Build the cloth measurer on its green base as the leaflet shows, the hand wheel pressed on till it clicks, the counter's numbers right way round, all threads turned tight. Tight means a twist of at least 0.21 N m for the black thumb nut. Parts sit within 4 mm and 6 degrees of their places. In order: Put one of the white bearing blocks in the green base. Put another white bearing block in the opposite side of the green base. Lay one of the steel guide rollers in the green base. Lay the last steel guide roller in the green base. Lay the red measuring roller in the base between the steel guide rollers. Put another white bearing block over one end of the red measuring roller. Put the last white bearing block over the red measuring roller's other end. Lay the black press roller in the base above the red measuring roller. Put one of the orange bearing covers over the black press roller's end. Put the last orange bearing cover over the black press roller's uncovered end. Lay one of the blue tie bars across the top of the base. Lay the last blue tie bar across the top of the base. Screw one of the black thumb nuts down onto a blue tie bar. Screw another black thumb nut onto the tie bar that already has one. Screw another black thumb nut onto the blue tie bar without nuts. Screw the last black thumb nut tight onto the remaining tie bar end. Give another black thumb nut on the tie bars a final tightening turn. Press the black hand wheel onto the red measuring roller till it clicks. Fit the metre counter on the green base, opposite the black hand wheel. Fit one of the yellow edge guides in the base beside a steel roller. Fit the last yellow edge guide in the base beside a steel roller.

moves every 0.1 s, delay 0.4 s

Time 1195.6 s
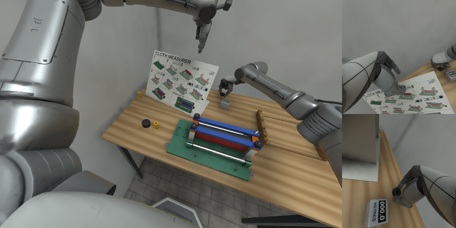C548 R581615399501600501454500589011t516532634i517570635m507548568r489546561e611563289 L533550401500600500465500406024t514477634i516421636m507453580r489457571e442498338

R501485446498483501500t501517495i503483495
R501484446498483501500t501517495
R501485446499483501500t501517495
R501485446499483501500t501517495
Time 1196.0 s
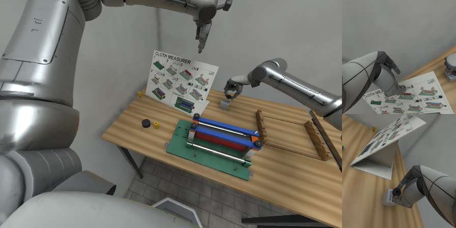C548 R582608378501600501434499575010t516532634i516570635m507548568r489546560e627560274 L533550402500600500465500406024t514477634i516421636m507453580r489457571e442498338

R501484447498483500500t501517495
R501484447498483500500t500517495e514488473
R501485447498483501500t500517495e513489472
R501485447498483501500t500517495e511490473
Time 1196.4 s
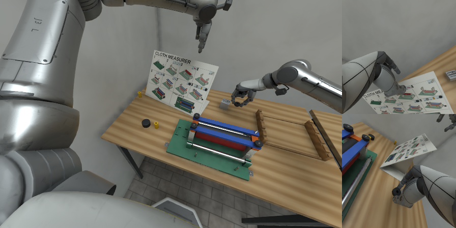C548 R583601355500600502418499557010t516533634i517570635m507548568r489546560e638557259 L533550402500600500465500406024t514477634i516421636m507453580r489457571e442498338

R500485449499484500500t500517495e510489473
R500491459499487500500t500517495
R500501473498491501500t500517495
R500505487t500517495
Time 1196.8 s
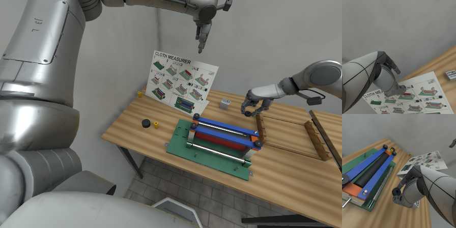C548 R583595332500600501406500535010t516533634i517570635m507548568r489546560e644552245 L533551402500600500465500406024t514477634i516421636m507453580r489457571e442498339

R499503496t500514496i502486496
Rt500509498i501491498
Rt500507498i501493498
Rt500507498i501492498r500500501
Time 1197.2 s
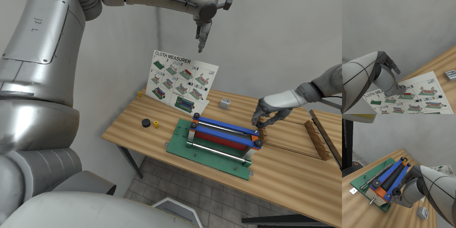C548 R584593317500600500402500519010t516533634i517570635m507548568r489546560e646550237 L533550402500600500465500406024t514477634i516421636m507453580r489457571e442498339

R499500499500499500500t500508498
R500503499t500508498m500500501
R500505500500499499500t500508498
R500505500t500508498
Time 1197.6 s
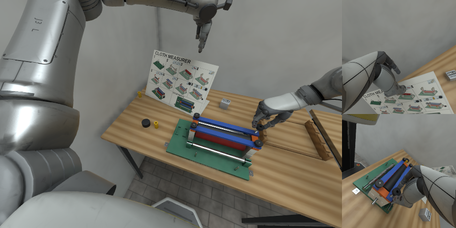C548 R584593317499600500402500518011t515532634i517570635m507548568r489546560e646550237 L533550402500600500465500406024t514477634i516421636m507453580r489457571e442498338

R499504499t500508498
R499504499t500508498
R499505499501500500500t500508498
R499505499t500508498
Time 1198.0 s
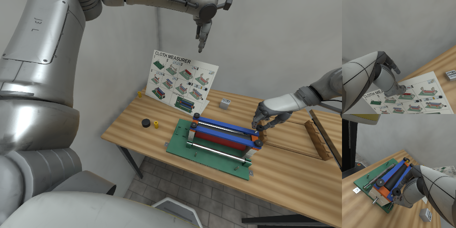C548 R584595317500600500401500517011t515532634i517570635m507548569r489546561e646551238 L533550402500600500465500406024t514477634i516421636m507453580r489457571e442498339

R499504499t500508498
R498504499t500508498
Rt499508498
R499500499t499508498
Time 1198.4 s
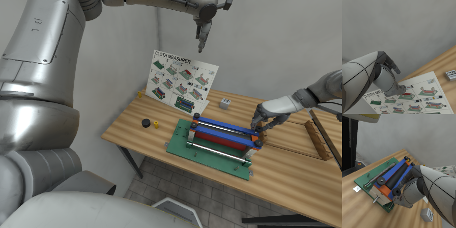C548 R584597317500600500401500517011t515532634i517570635m507548569r489546561e646552237 L533550402500600500465500406024t514477634i516421636m507453580r489457571e442498339

Rt499510498i501491498
Rt499508498i501492498m500500499
Rt500506499i501495499
R499500499t500502500i500498500m500500501
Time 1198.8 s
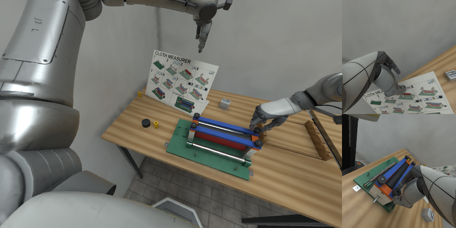C548 R584599317500600500401500517011t515532634i517570635m507548569r489546561e646553237 L533550402500600500465500406024t514477634i516421636m507453580r489457571e442498338

Rt500499500i500501500m500500501
hold
Rt500499500i500501500
Rt500499500i500501500
Rt499496500i500503500
Rt499493500i500507500m500499503r500499503
Ri500506500m500500506r500499506
Rm500500507r500499506
Rm500500506r500499506
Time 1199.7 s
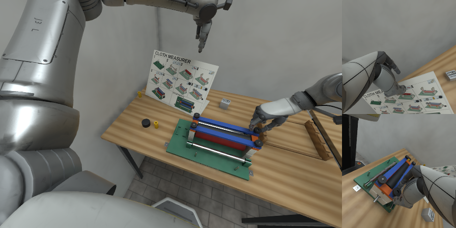C548 R584599317500600500401500517015t515529635i517573636m507548569r489546561e646553237 L533550402500600500465500406024t514477634i516421636m507453580r489457571e442498339

Rm499499505r500498504
R501499500r500499503
R509499503m500500502
R516500505r500500501
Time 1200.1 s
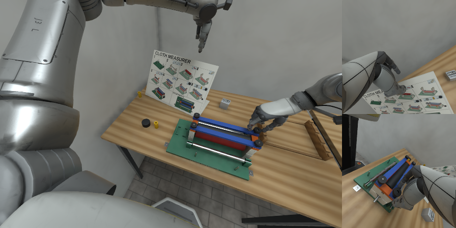C548 R584599317500600500401500517024t514523635i516579636m507548576r489545568e646553237 L533550402500600500465500406024t514477634i516421636m507453580r489457571e442498339

R518500504
R518499500
R515499494i500493499
R511500487499500499500i501491499
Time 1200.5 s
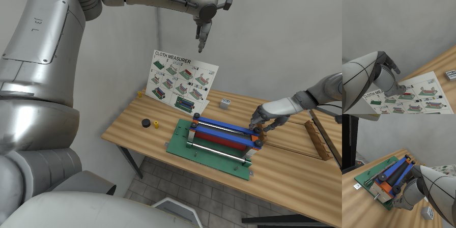C548 R588599318500600500401500517025t514523635i516581636m507547580r489544571e647553237 L533550402500600500465500406024t514477634i516421636m507453580r489457571e442498339

R505499481i502491499
R497499478i502491499
R488500481i502498500
R483500489i501502501
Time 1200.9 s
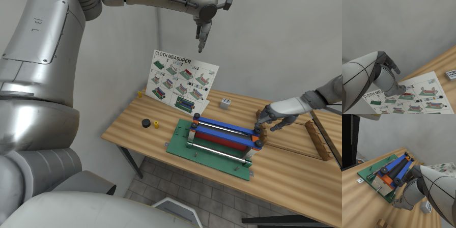C548 R595599317500600500402500518026t514523635i514583635m507547580r489544571e647552232 L533550402500600500465500406024t514477634i516421636m507453580r489457571e442498338

R482500499i500503501e499499508
R483500506i499504501e498502513
R488499512i499504500
R493499516i498507501
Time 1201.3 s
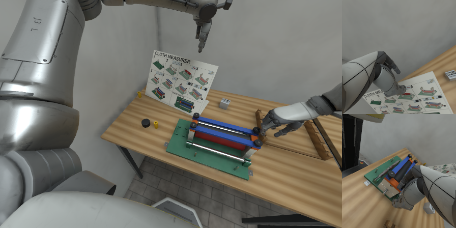C547 R592599311500600500402500517021t514523635i517574635m507547580r489544571e648551229 L533550402500600500465500406024t514477634i516421636m507453580r489457571e442498339

R501499518i497505500
R508499516
R514499509
R516499501i500496500
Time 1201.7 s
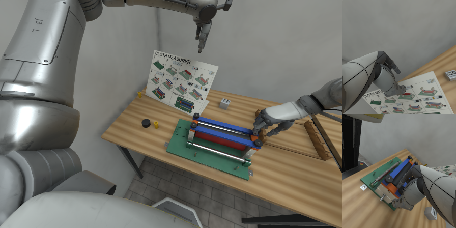C547 R587600315500600499401501517025t514523635i517581636m507547580r489544571e647553235 L533550402500600500465500406024t514477634i516421636m507453580r489457571e442498339

R515499492i500496500
R511499486i501493500
R504499481i502490499
R497500476i503487499
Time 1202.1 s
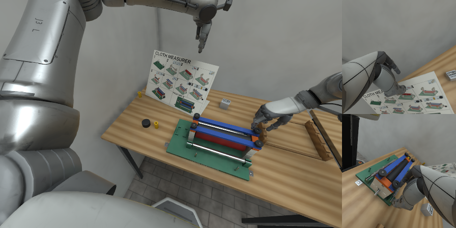C548 R592600319500600499401500517026t514523635i515584636m507547580r489544571e647553236 L533550402500600500465500406024t514477634i516421636m507453580r489457571e442498338

R488501477i502495499
R483500487i501502501
R482500499i500504501
R483500507i499505501
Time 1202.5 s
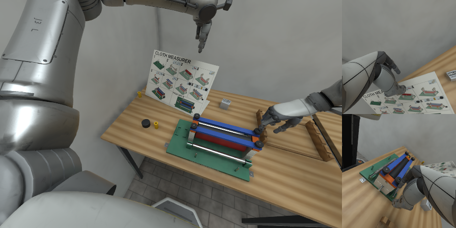C548 R595600313500600500402500519020t514523635i516572634m507547580r489544571e648551228 L533551401500600500465500406024t514477634i516421636m507453580r489457571e441498338

R488500512e496503518
R494499516i498507501
R501498518i497506500
R508500516i498500499
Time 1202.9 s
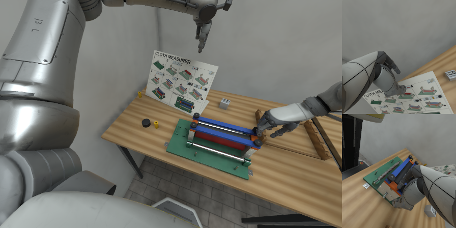C548 R588600311501600499401501517021t514523635i518573635m507547580r489544571e648552231 L533550402500600500465500406024t514477634i516421636m507453580r489457571e442498339

R514499509i499497499
R516499500i500496500
R515498492i500495500
R511499486i501494500
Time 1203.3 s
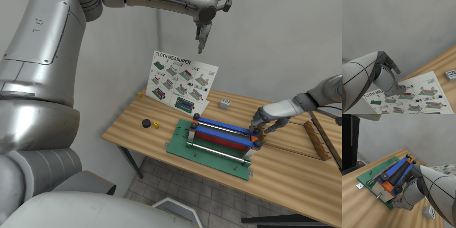C548 R589601318500600499401500517026t514523635i515583636m507547580r489544571e647554237 L533551402500600500465500406024t514477634i516421636m507453580r489457571e442498339

R504499482i502493499
R496500478i502492499
R488499480
R483500488500499500500i501503501
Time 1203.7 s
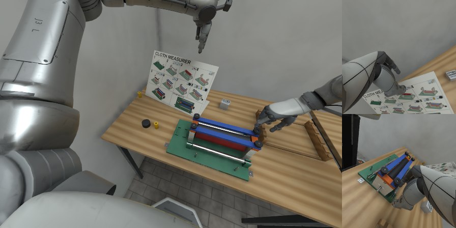C548 R595601317500600500402500518026t514523635i514584636m507547580r489544571e647553233 L533551402500600500465500406024t514477634i516421636m507453580r489457571e442498338

R482500499i500504501
R483500506i500504501
R488500512
R493499516i498507501
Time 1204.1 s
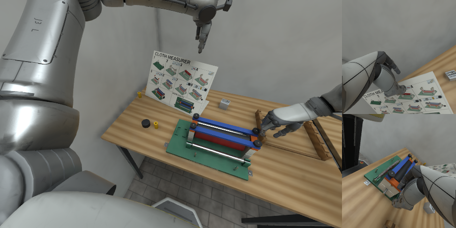C547 R592601311500600500402500518022t514523635i517575635m507547580r489544571e648552229 L533550402500600500465500406024t514477634i516421636m507453580r489457571e441498339

R501499518i497504500e496503517
R509500515e497500512
R514499508i499497499
R516499500
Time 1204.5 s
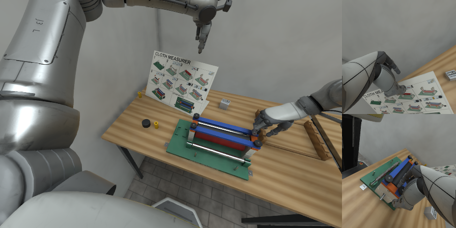C547 R587601315500600499401500517025t514523635i517581636m507547580r489544571e647554235 L533551402500600500465500406024t514477634i516421636m507453580r489457571e442498339

R515499493i500495500
R511499487i501492500
R504499481i502490500
R497500476i503487499
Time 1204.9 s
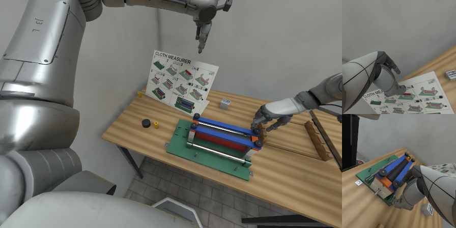C548 R592601319500600500402500517027t514523635i515585635m507547580r489544571e647553236 L533551402500600500465500406024t514477634i516421636m507453580r489457571e442498338

R488501477i502495499
R483500487i501502500
R482500499i500504501
R483500507i499505501
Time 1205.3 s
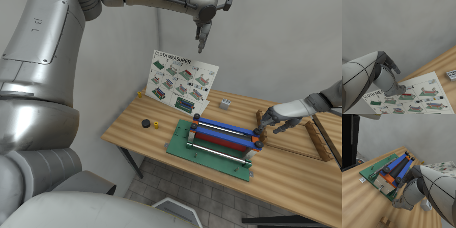C548 R595600313500600500402500519020t514523635i516572635m507547580r489544571e648551228 L533551401500600500465500406024t514477634i516421636m507453580r489457571e441498338

R488500512i499505501
R494499516i498509501
R502499518i497505500
R508500515
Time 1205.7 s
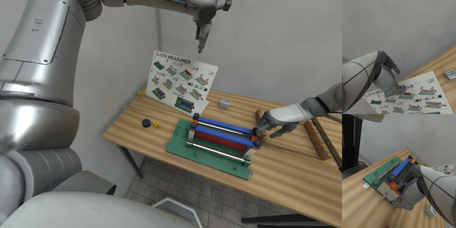C548 R588601311500600499401501517020t514523635i518571634m507547580r489544571e648552231 L533551402500600500465500406024t514477634i516421636m507453580r489457571e442498339

R514500509
R517500501i500496500
R515499492i500495500
R511498486i501493500
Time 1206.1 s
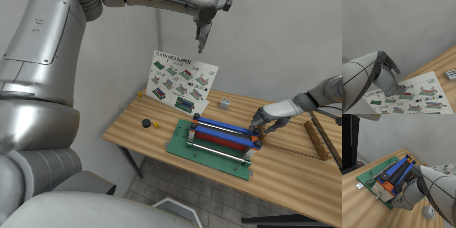C548 R589601318500600499401500517026t514523635i515584636m507547580r489544571e647554237 L533551402500600500465500406024t514477634i516421636m507453580r489457571e442498339

R504499481i502490499e504493485
R496499477i502492499
R488500480i501500500
R484500489i500504501
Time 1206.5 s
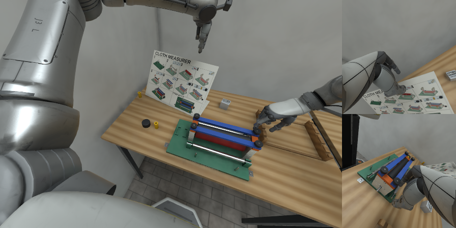C548 R595601317500600500402500518026t514523635i514582636m507547580r489544571e647553232 L533551402500600500465500406024t514477634i516421636m507453580r489457571e442498338

R482500499i500505501
R483500506i500504500
R488500512i499506501
R492499515i498507501
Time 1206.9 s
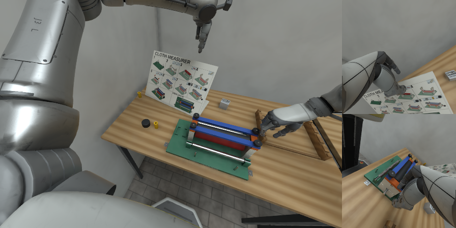C547 R592601311500600500402500518021t514523635i517574635m507547580r489544571e648551229 L533550402500600500465500406024t514477634i516421636m507453580r489457571e442498339

Ri497505501
R500499507i497504500
Ri496505500
Ri495504500
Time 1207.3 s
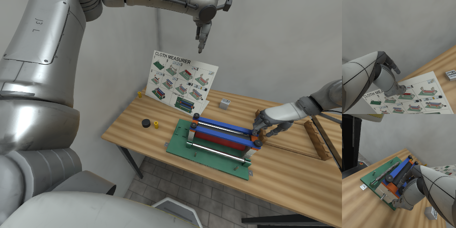C547 R587601314500600499401500516023t514523635i519578636m507547580r489544571e647553235 L533550402500600500465500406024t514477634i516421636m507453580r489457571e442498339

R498499506i494504500
R494499506i493504500
R492499507501497500500
R494499507502478500500i493505499
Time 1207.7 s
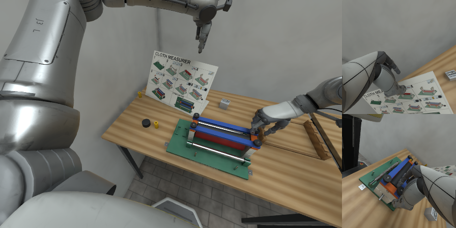C547 R586601315500600499401500516023t514523635i520578636m507547580r489544571e647554236 L533550402500600500465500406024t514477634i516421636m507453580r489457571e442499340

R498499506502459500500i493504499
R499499504501450500500e482508547
R498498500500453500500t501504500i500498500e481503544
R498497497500472499500t501506500i501495500
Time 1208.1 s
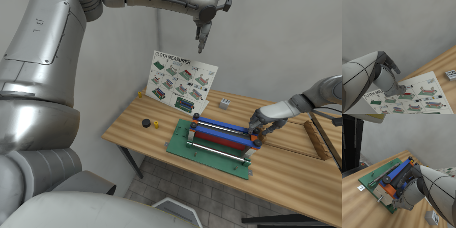C547 R584601316500600499400500500024t514523635i516580636m507547580r489544571e645556242 L533550402500600500465500406024t514477634i516421636m507453580r489457571e442499340

R499497497500490499500t501506500i501494500
Rt501505500i501494500
Rt501505500i501494500
R499500500i501495500
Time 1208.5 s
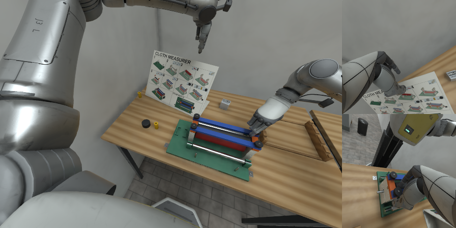C548 R584601315500600500418500443021t515526635i515581635m507547580r489544571e639558255 L533551402500600500465500406024t514477634i516421636m507453580r489457571e442498338

Rt500499500i500495500
Ri500495500
Ri500495500
Rt501511498i501491498
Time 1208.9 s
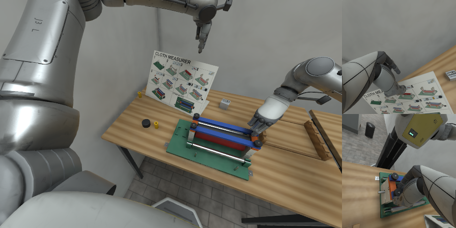C548 R584601316500600500419500441013t515531635i516574635m507547580r489544571e639558256 L533551402500600500465500406024t514477634i516421636m507453580r489457571e442498339

Rt503527491i504477491m500500497r500500497
Rt505541482i507464482
R499499499500503500500t505542479i507461479m500500496r500500497
R499499499500514500500t505542480i507461479m500500497r500500497
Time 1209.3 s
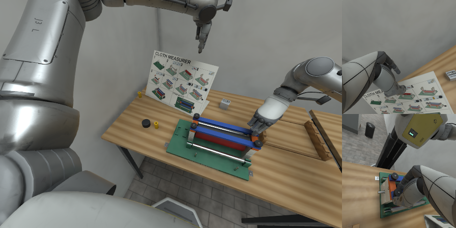C548 R584601316500600500419500441012t515530635i516570636m507547580r489544571e639558256 L533551402500600500465500406024t514477634i516421636m507453580r489457571e442498339

R499499499500525500500t505541480m500500497r500500497
R499498498500530500500t505541480m500500497r500500497
R499499498501531500500t505541480i506461480m500500497r500501497
R499499499501531500500t506542480m500500497r500501497
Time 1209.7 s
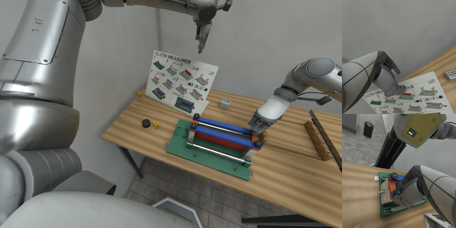C548 R584601316500600500414500449008t516533634i518569635m507547575r489544567e640558254 L533551402500600500465500406024t514477634i516421636m507453580r489457571e442498338

R499499501501528500500t505542480m500500497r500501497
R499498503501517500500t505540480m500500497
Rt505539481m500501497r500501498
Rt505538481
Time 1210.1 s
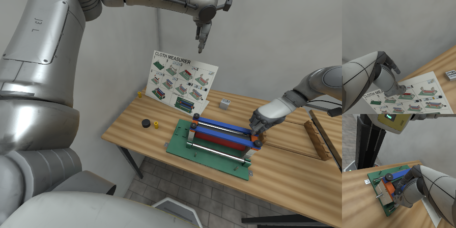C548 R584601315501600499400501492007t516534634i519567635m507547572r489545563e645556243 L533550402500600500465500406024t514477634i516421636m507453580r489457571e442498339

Rt505538481r500502499
R499499500500500500500t505539480
Rt505539480
Rt505538480
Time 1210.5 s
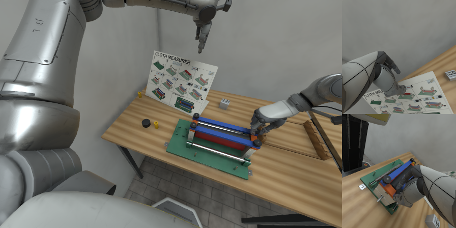C547 R584601315500600498400500507005t516536634i520567635m507548568r489546560e646556240 L533551402500600500465500406024t514477634i516421636m507453580r489457571e442499340

R498499502t504538480
R499499499500500500500t504538481
Rt504538481
R498499500t504537481
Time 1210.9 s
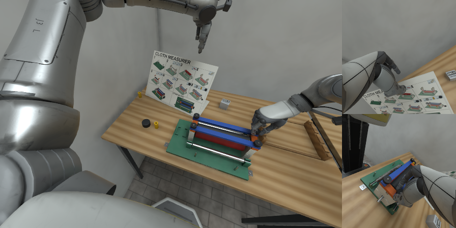C548 R584602314500600498400500507004t516537633i519566635m507548568r489547560e646555239 L533551402500600500465500406024t514477634i516421636m507453580r489457571e442498339

Rt504537481
R499499499500500500500t504537481
Rt504537481
Rt504537481
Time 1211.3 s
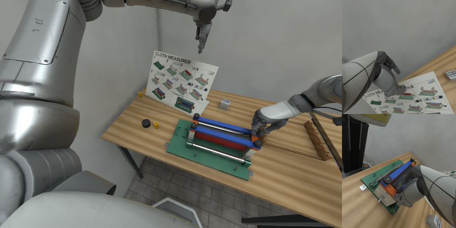C548 R584602314499600497400500507004t516537633i518566635m507548568r489547560e646555238 L533551402500600500465500406024t514477634i516421636m507453580r489457571e442498339

Rt504537481
Rt504537481
Rt501520493i502480492
Rt500499500i500499500
Ri501500500
Ri501500500
Rt500500499i500500499
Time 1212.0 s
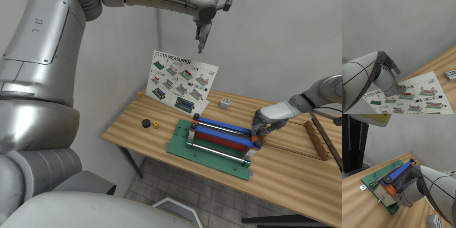C548 R584602314499600497400499507004t516537633i518566635m507548568r489547560e646555238 L533551402500600500465500406024t514477634i516421636m507453580r489457571e442498339

hold
Rt499496500i500504500m500500501
Rt498489501i499510501m500499506r500498505
Rt498489501i499513501
Ri499507500m500500507r500499506
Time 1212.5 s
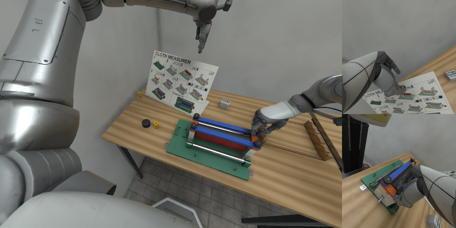C548 R584602314499600497400499507008t516534633i518569635m507548568r489547560e646555238 L533551402500600500465500406024t514477634i516421636m507453580r489457571e442498339

Ri499501500m500500506r500499506
Ri500498500m500500505r500499505
R503498505502500499500i500498500m499500503r500499504
R511497514503500499500r500499502
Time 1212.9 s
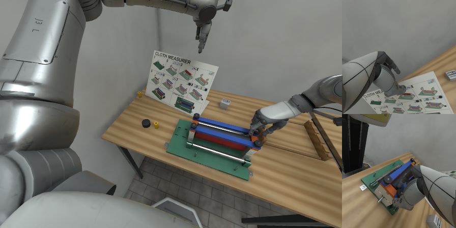C548 R584602314499600497400500507024t514524634i517581636m507547574r489545565e646555238 L533551402500600500465500406024t514477634i516421636m507453580r489457571e442498339

R517496517m500500501
R520497516i497494499
R519497510i494487498
R518498503i491479498
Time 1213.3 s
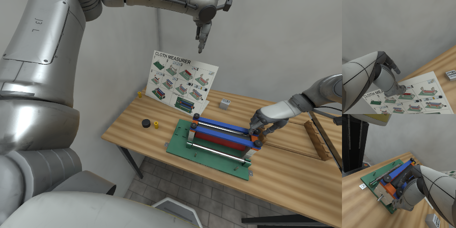C547 R586601316500600498400500506027t514523634i520584636m506547579r489544571e646556239 L533550402500600500465500406024t514477634i516421636m507453580r489457571e442498339

R514499494i492473497
R509498483i500468497
R501498476i503467497
R495498474i504463496
